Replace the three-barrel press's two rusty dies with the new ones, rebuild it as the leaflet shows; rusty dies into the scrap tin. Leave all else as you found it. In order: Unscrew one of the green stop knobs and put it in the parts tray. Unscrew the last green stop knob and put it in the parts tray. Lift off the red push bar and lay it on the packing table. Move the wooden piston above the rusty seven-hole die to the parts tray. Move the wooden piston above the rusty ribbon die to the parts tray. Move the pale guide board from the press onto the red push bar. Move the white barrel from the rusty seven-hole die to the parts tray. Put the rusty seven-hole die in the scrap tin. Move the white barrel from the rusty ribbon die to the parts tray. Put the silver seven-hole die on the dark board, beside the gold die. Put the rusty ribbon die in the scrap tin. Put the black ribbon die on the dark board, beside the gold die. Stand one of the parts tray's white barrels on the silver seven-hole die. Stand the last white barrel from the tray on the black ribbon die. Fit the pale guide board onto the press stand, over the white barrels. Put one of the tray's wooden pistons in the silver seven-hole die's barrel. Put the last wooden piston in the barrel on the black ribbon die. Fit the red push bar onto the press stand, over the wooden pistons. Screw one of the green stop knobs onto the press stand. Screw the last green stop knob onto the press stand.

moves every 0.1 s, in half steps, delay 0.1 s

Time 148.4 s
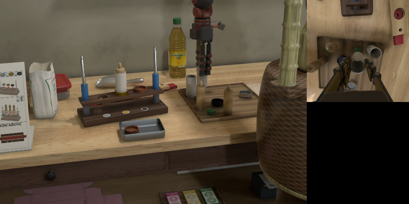C523 R540651694500600499465501594040e576500641

R527530532
R513518513
R505510503
R501504498502500501500
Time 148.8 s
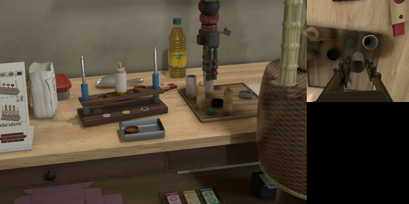C523 R548660703500600499465501594040e578507648

hold
hold
hold
R503508499
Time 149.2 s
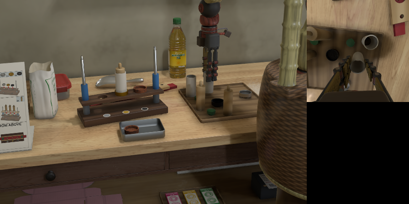C523 R548661703500600500465500594040e578507648

R503518499
R503524499
R502520501500500500516
R503512499
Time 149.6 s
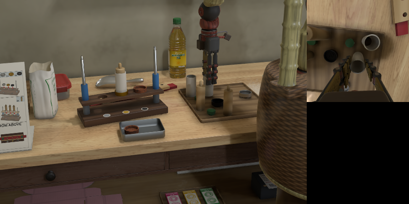C523 R548665703500600500465500594040e577510650

hold
hold
hold
hold
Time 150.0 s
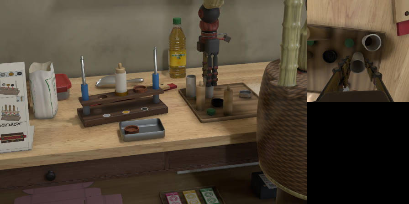C523 R548667703500600500465500594046e577511650

hold
hold
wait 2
R501486498
R501472498
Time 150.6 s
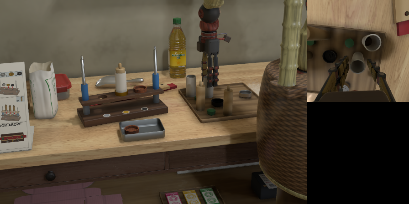C523 R548667703500600500465500594056e577511650

R503454499
R508444498500500500512
R525440497
R548444495
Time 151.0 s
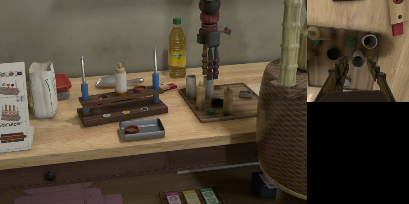C523 R548659703500600500465500594056e578505647

R575466493
R596492490
R605518488
R602532492500500500500
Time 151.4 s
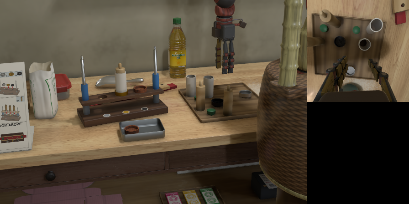C523 R565652702500600500465500594067e587498645

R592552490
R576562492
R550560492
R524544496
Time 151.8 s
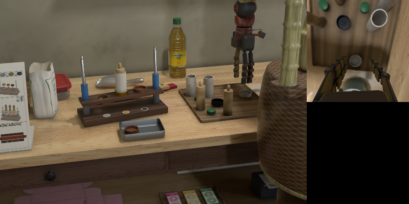C523 R583664700499600500465500594068e596502650

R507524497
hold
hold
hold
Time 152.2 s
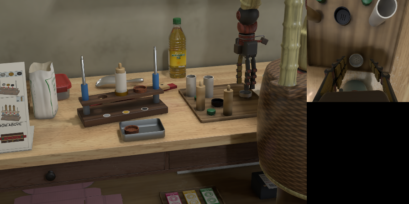C523 R584669700500600500465500594068e597507653

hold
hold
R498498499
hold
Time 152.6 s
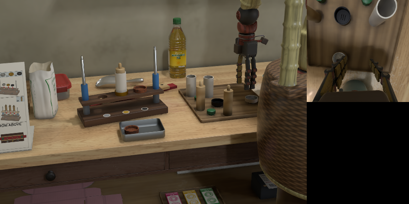C523 R584669700500600500465500594068e597507653

hold
hold
R505488484
R510478469
R517468447
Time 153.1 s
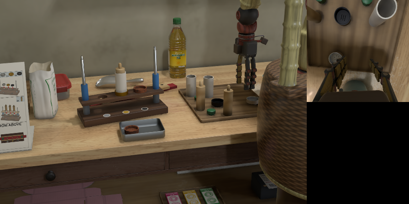C523 R584669700500600500465500594068e597506652

R522466431
R524484428
R521508437
R513526461
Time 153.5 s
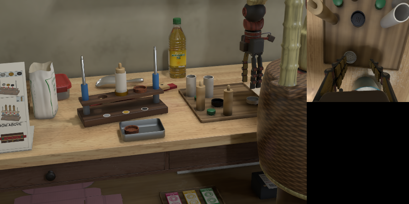C523 R588663689500600501465499594068e600499645

R507530481
R504518493
hold
hold
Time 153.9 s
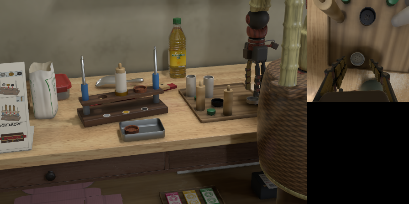C523 R590669682500600500465500594068e600502646

hold
hold
hold
R500516500
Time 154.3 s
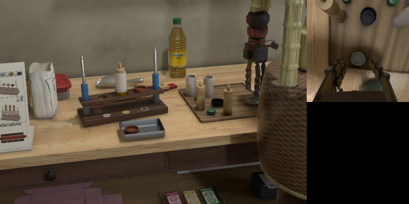C523 R590669681500600500465500594068e600501646

R500534500
R501542498
R500534500
R501518498
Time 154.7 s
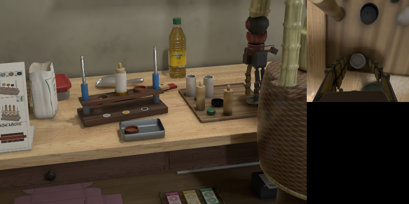C523 R590675682500600500465500594068e599507649

hold
hold
R501496498500500500474
hold
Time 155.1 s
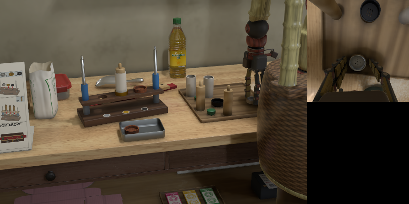C523 R590678682500600500465500594068e599509651

hold
hold
hold
hold
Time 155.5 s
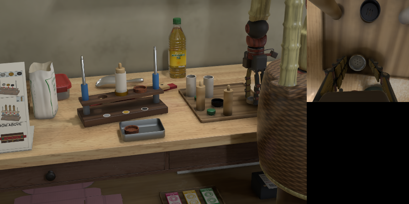C523 R590678682500600500465500594067e599509651

hold
hold
hold
hold
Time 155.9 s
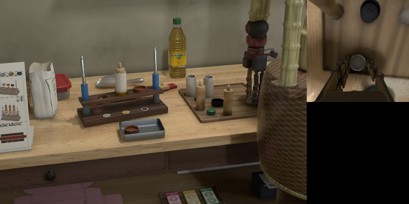C523 R590678682500600500465500594049e599509651

R501498498502500501490
hold
R501498498500500500500
hold
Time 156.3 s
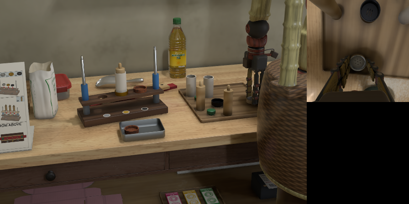C523 R590678682500600500465500594049e599509651

hold
hold
hold
R499486497
R498474496
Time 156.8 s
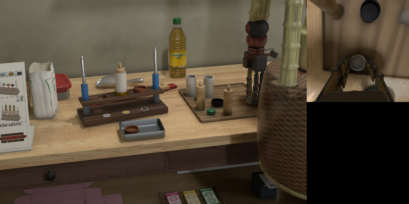C523 R590678682500600500465500594049e599509651

R488464497
R475458491
R449446487
R429434481
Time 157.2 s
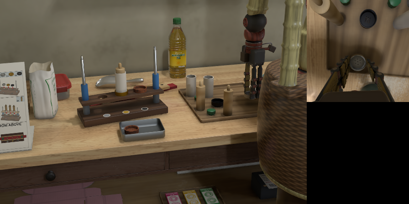C523 R586670681500600500465500594049e597503647

R418428476
R413426476
R412430475
R410434474
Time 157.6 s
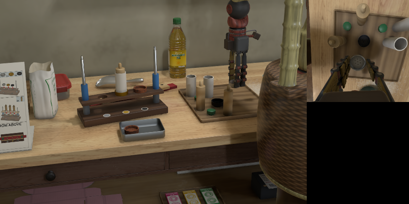C523 R569656676500600501465500594049e590493636

R408440473
R406446469
R401454466
R399464465
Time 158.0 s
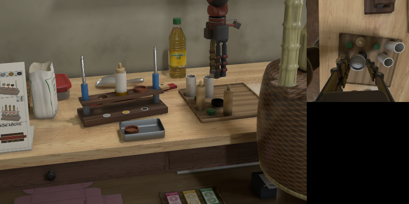C523 R549644670500600500465500594049e582486626

R397472465
R395480464499500502500
R394484466
R393486467
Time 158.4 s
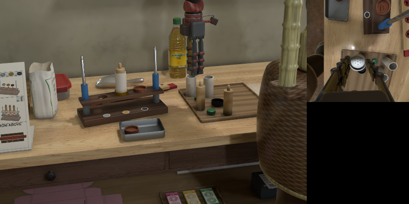C523 R526639662501600501465500594049e573485619

R393488467
R391488466
R392488465
R393486463
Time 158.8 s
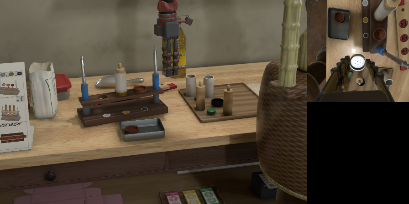C523 R506637656501600500465500594049e562489615

R396486462
R396486462
R394488466
R391492471
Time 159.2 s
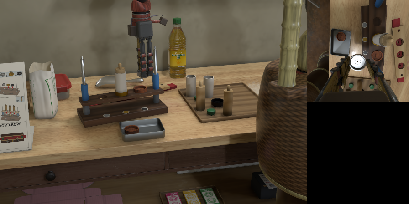C523 R481635648500600500465500594049e551494611

R392500484
R395510502
R402524528
R413538547
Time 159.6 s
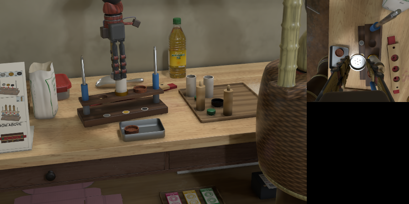C523 R457636646501600500465501594049e538504610

R432556554501500503500
R452568550
R477564533
R493548515
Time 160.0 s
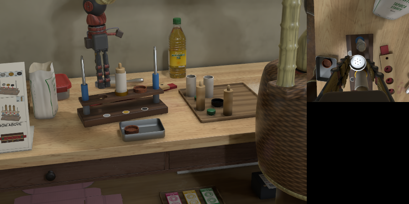C523 R444647655501600499465501594049e527525616

R502522504
hold
R504496500
hold
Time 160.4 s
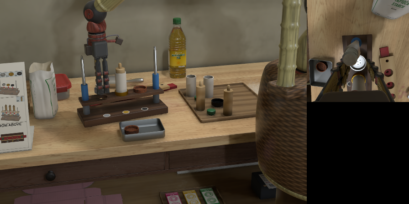C523 R443653657500600500465500594049e525530618

hold
hold
R506494499
hold
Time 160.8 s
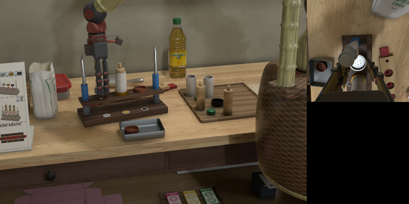C523 R443654657500600500465500594049e525530618

hold
hold
hold
R503508499
R504518498
